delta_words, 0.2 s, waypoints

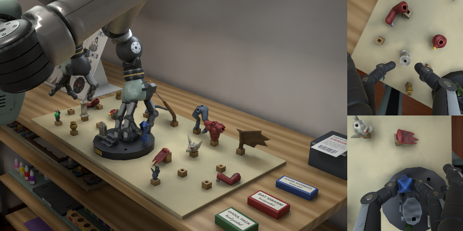R -86 559 1227, 17 94 -29, -76 -7 -65, 5, tips 0 -13 143, 23 77 145, 0 10 146, -23 79 145. L -301 534 1444, 6 99 16, 95 -1 -31, 36, tips 0 28 145, 23 -100 132, 0 -26 147, -23 -100 132. Base. Camera 638, 0 39 92, 100 0 0

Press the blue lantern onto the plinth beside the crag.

R down 2 tipaway 0 close 5t500528484i500501500m500456466r500500500 L away 1 open 1t500500500i500497497m500500500r500497497 B500499500
